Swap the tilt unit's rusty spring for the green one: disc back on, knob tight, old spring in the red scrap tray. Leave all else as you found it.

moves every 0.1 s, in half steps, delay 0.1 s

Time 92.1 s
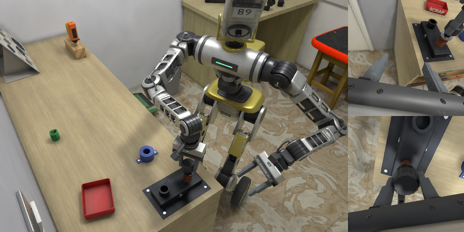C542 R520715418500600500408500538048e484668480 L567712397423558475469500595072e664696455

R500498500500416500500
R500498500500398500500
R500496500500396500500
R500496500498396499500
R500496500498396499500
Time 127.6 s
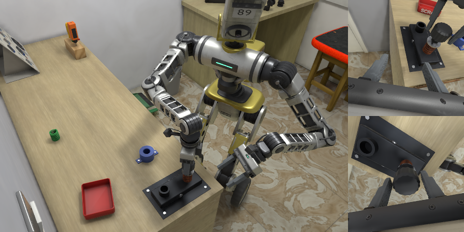C542 R519714418500600500529500596060e485669480 L551713406423558475469500595072e654704451

R500500500500536500500
hold
R500500500500500500460
R500500500500500500460
R500500500500500500460
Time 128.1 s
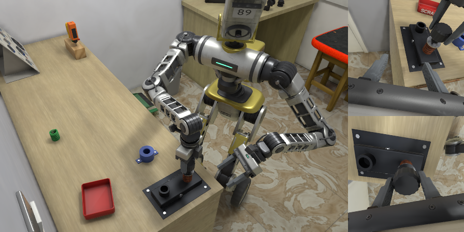C542 R519714418500600500553500585052e485670480 L551713406423558475469500595072e654704451

R500500500500500500490
R500500500500500500490
R500500500500470500490
R500498500500426500500
R500498500500394500500
R500498500499376497500
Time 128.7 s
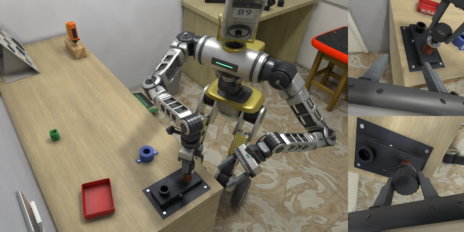C542 R520714418499600500527500596048e485669480 L551713406423558475469500595072e654704451

R500496500499372497500
R500496500501376498490
R502494501500374500490
R502494501500376500490
R502494501500374500490
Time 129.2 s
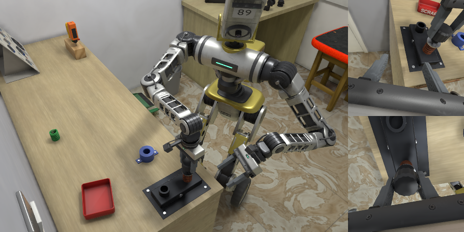C542 R519714417500600500431500572049e484666480 L551713406423558475469500595072e654704451

R501494503498372499500
R501494503500376500490
R501494503500376500490
R501498503500382500490
R501500503501384498500
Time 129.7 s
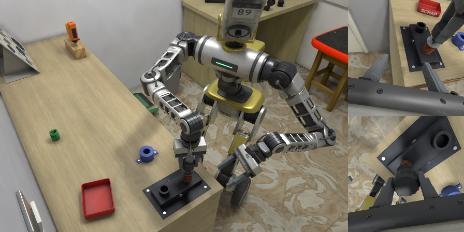C542 R520713417499600500404499471047e483663480 L551713406423558475469500595072e654704451

R499500502501388498500
R499500502500390500500
R499500502500390500500
R499498502500390500500
R497498501499418502500
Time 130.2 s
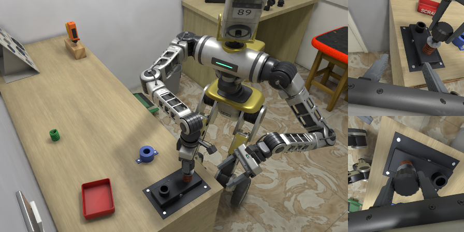C542 R520713418501600500478500402047e483661480 L551713406423558475469500595072e654704451

R497500501499464502500
R497500501502492501500
hold
hold
R498494499
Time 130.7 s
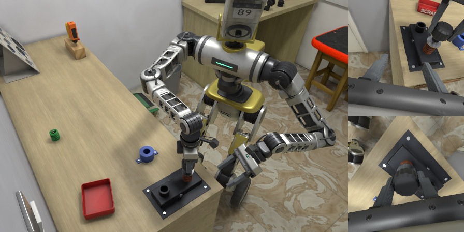C542 R520713418501600500505500400047e483660480 L551713406423558475469500595072e654704451

R497488501
R497476501499504502500e500498500 L497500501
R496466502500508500500e496492502 L493500503
R488470511500518500500 L486502508
R471480524500530500500 L478502512
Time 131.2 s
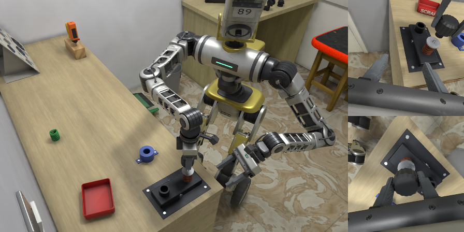C542 R519707418500600500501500400047e482659480 L550713407423558475469500595072e654704451

R450492537500536500500 L470502517
R435500551500538500500 L466502521
R424504561500538500500 L463502522
R419504565501538498500 L463502522
R419506565503538499500 L464504520
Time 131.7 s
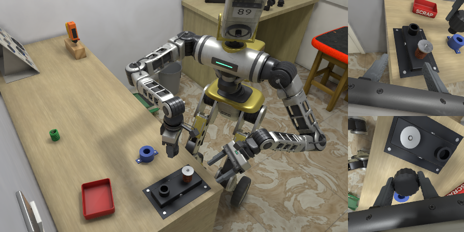C542 R502706431500600499467499406047e467659491 L541714411423558475469500595072e646709450

R417506564502538501500 L464504520
R421510561500538500500 L464502520
R426518557500538500500 L463502522
R440532547502538501500 L466504521
R457546534502538501500 L470504517
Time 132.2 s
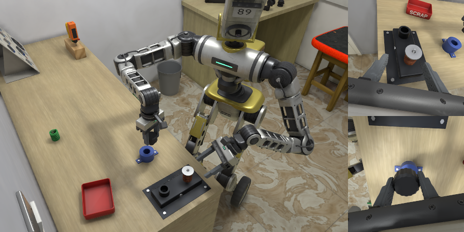C542 R481710448500600500435500424047e452662512 L531715417423558475469500595072e636714450

R476546520500534500500 L478502512
R490532508500526500500 L486502508500502500500
R499516502500514500500 L492502505
R500506500500506500500
hold
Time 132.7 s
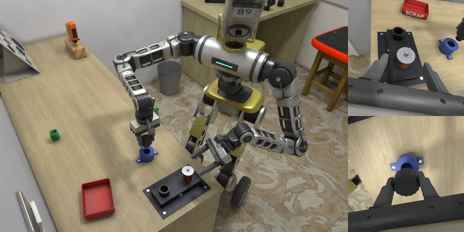C542 R477719452500600500419500441047e449666519 L526716420422558476470500595072e631717450

hold
L500500500
R500502496 L497502498
R502506494 L490506496
R500514496 L482514495
R500522496 L474520493
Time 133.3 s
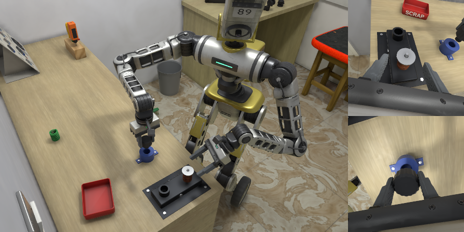C542 R477720451500600500419500442047e450667518 L525717419422558476470500595072e630717450

R499530497 L468524491
R500534500 L465526488
R500530500 L467524489
R500524500 L472522492
R500516500 L480514494
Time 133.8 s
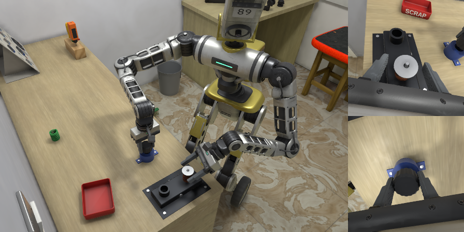C542 R477728450500600500419500442047e450670518 L516723417422558476470500595072e623719450

R500510500 L489508495
L494504498
hold
hold
R500500500500500500520 L502500501500500500460
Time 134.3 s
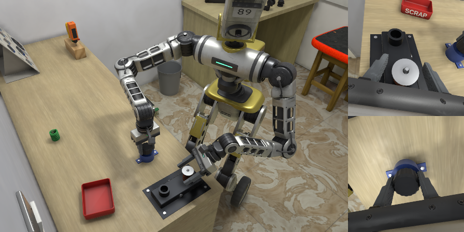C542 R477730450500600500419500442047e451671518 L514725416422558476470500595072e620719450

L502500501500500500460
L501500498500498500460
L501500498500500500490
R500498500 L500498500500500500490
R500490500 L500494500500500500490
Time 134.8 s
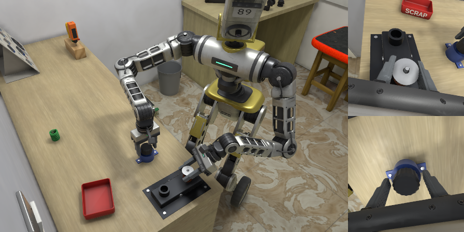C542 R477730450500600500419500442067e451671518 L514725416423558475470500595042e620719451

R500480500 L499486502
R500464500 L500472500
R504448498497502498500 L501460498
R515446491489504495500 L504456498
R528452482479508492500 L509458496
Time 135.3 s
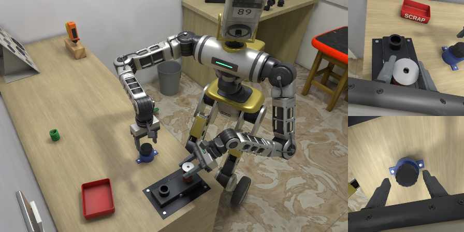C542 R477721450501600498418499442067e450668518 L514718416422558476470500595042e619718448

R543468473472512487500 L527470491
R555484466469514485500 L549482486
R565496461467512484500 L572492479
R569498458466512483500 L588498473
R571498459467514484500 L595500470
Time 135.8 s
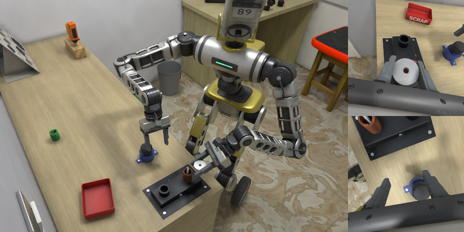C542 R491715441511595470412495452067e449670520 L527712412422558475470500595042e627715445

R569498458467514484500 L597500469e595464517
R569498458467512484500 L600500469e594460524
R565500461466512486500 L598500467
R561510463466514486500 L592500470
R554520468467514484500 L583500474
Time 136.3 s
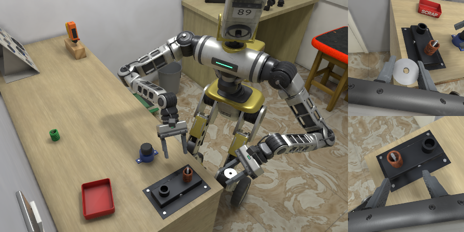C542 R510715430518578440406495466067e453680518 L554712403422558475470500595042e653704450

R540522473467512484500 L562500480
R523518482471512486500 L542500486
R511510490479508492500 L520500494
R502502497489504495500
hold
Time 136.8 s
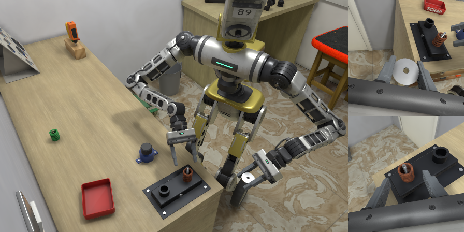C542 R518719425520559422403500476067e460694521 L566712399422558476470500595042e664697456

L500500500
R500500500
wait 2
R502504494
R504510486
R508522472e513504480
